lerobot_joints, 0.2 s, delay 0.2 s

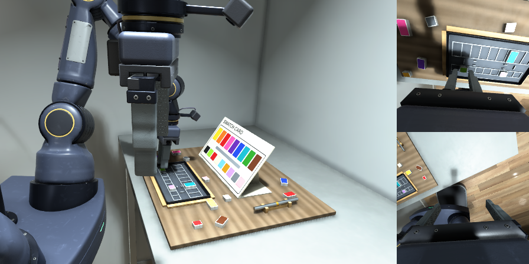R joints -37 -2 -14 97 -19 93 23, 340 -200 288, 0 0 -100, 0 -100 0, 110. L joints 4 7 -6 128 -23 50 29, 297 272 50, -10 -4 -99, 37 -93 0, 26. Torso joints 429. Base. Camera 385 -518 406, 2 95 -31, 100 -1 4
{"right_j1.pos": -36.6, "right_j2.pos": -1.6, "right_j3.pos": -13.8, "right_j4.pos": 96.6, "right_j5.pos": -18.8, "right_j6.pos": 92.9, "right_j7.pos": 23.1, "right_grip.pos": 100, "left_j1.pos": 4.2, "left_j2.pos": 7.1, "left_j3.pos": -5.6, "left_j4.pos": 128.1, "left_j5.pos": -23.4, "left_j6.pos": 50.1, "left_j7.pos": 28.9, "left_grip.pos": 23, "t1.pos": 429.2, "forward.pos": 0.0, "left.pos": 0.0, "turn_left.pos": 0.0}

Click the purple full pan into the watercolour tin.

{"right_j1.pos": -36.5, "right_j2.pos": -1.6, "right_j3.pos": -13.9, "right_j4.pos": 96.6, "right_j5.pos": -18.8, "right_j6.pos": 92.9, "right_j7.pos": 23.1, "right_grip.pos": 100, "left_j1.pos": 7.3, "left_j2.pos": -0.2, "left_j3.pos": -10.0, "left_j4.pos": 128.4, "left_j5.pos": -21.8, "left_j6.pos": 51.0, "left_j7.pos": 49.1, "left_grip.pos": 37, "t1.pos": 429.2, "forward.pos": -0.1, "left.pos": -0.1, "turn_left.pos": 0.0}
